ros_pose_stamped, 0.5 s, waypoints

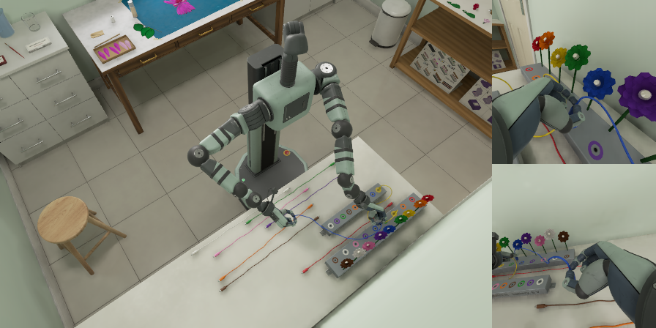R 514 -293 172, 30 81 -50, 94 -34 0, 0, tips 14 29 91, 16 43 92, 6 37 56, -9 36 49. L 733 18 87, 76 -32 -57, -34 -94 8, 0, tips 15 -32 90, 16 -45 92, 5 -37 53, -8 -36 47. Base. Camera 862 -747 1570, -43 27 -86, 57 82 -3
right_pose: {position: {x: 0.5142, y: -0.2930, z: 0.1723}, orientation: {x: -0.709, y: -0.496, z: -0.411, w: 0.286}}
right_gripper: {position: 0.0000}
right_thumb: {thumb_x: 0.0142, thumb_y: 0.0286, thumb_z: 0.0908}
right_index: {index_x: 0.0160, index_y: 0.0434, index_z: 0.0922}
right_middle: {middle_x: 0.0055, middle_y: 0.0372, middle_z: 0.0556}
right_ring: {ring_x: -0.0086, ring_y: 0.0356, ring_z: 0.0489}
left_pose: {position: {x: 0.7329, y: 0.0184, z: 0.0867}, orientation: {x: 0.876, y: -0.133, z: 0.449, w: 0.113}}
left_gripper: {position: 0.0000}
left_thumb: {thumb_x: 0.0146, thumb_y: -0.0316, thumb_z: 0.0903}
left_index: {index_x: 0.0157, index_y: -0.0451, index_z: 0.0916}
left_middle: {middle_x: 0.0054, middle_y: -0.0375, middle_z: 0.0532}
left_ring: {ring_x: -0.0082, ring_y: -0.0363, ring_z: 0.0472}
base: {forward: 0.0000, left: 0.0000, turn_left: 0.000}

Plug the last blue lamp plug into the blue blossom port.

right_pose: {position: {x: 0.5139, y: -0.2929, z: 0.1726}, orientation: {x: -0.709, y: -0.497, z: -0.411, w: 0.286}}
right_gripper: {position: 0.0006}
right_thumb: {thumb_x: 0.0148, thumb_y: 0.0331, thumb_z: 0.0891}
right_index: {index_x: 0.0166, index_y: 0.0393, index_z: 0.0894}
right_middle: {middle_x: 0.0055, middle_y: 0.0372, middle_z: 0.0553}
right_ring: {ring_x: -0.0085, ring_y: 0.0354, ring_z: 0.0485}
left_pose: {position: {x: 0.7350, y: 0.0175, z: 0.0794}, orientation: {x: 0.875, y: -0.133, z: 0.451, w: 0.113}}
left_gripper: {position: 0.0006}
left_thumb: {thumb_x: 0.0146, thumb_y: -0.0346, thumb_z: 0.0893}
left_index: {index_x: 0.0167, index_y: -0.0421, index_z: 0.0906}
left_middle: {middle_x: 0.0054, middle_y: -0.0375, middle_z: 0.0551}
left_ring: {ring_x: -0.0082, ring_y: -0.0353, ring_z: 0.0492}
base: {forward: -0.0002, left: -0.0002, turn_left: 0.000}
